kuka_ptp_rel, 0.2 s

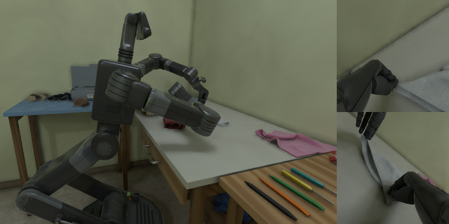R joints 78 6 -81 113 22 -103 82, 453 95 819, 19 4 -98, 97 16 19, 0, tips 14 56 121, 22 52 126, 3 51 125, -12 47 122, -28 49 109. L joints 130 55 -124 112 64 -69 86, 549 296 865, 0 0 -100, -92 -39 0, 0, tips 14 -45 123, 21 -49 125, 4 -48 124, -13 -47 122, -28 -49 110. Torso joints 171. Base. Camera 105 -900 1139, 17 95 -26, 99 -17 4

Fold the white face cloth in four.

R: PTP_REL {A1 0.37, A2 -0.47, A3 1.51, A4 -0.64, A5 2.33, A6 -0.67, A7 -0.94}
R: SET_thumb({thumb_x -2.8, thumb_y -29.1, thumb_z 12.0})
R: SET_index({index_x 1.6, index_y 19.9, index_z 6.1})
R: SET_middle({middle_x -0.5, middle_y 14.1, middle_z 4.3})
R: SET_ring({ring_x -0.5, ring_y 11.3, ring_z 0.0})
R: SET_little({little_x -1.1, little_y 10.6, little_z 0.5})
